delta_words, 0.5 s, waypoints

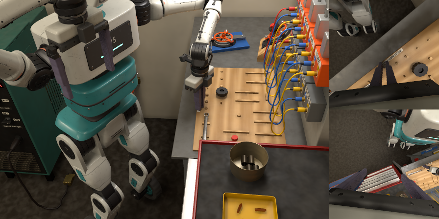R -222 504 699, 0 100 0, 63 0 77, 128. L 80 932 1064, 0 100 0, 62 0 79, 12. Base. Camera 954, -5 66 75, 100 7 0

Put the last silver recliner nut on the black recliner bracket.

R right 0 L right 3 up 30 away 8 ccw 9 close 12 B500500500
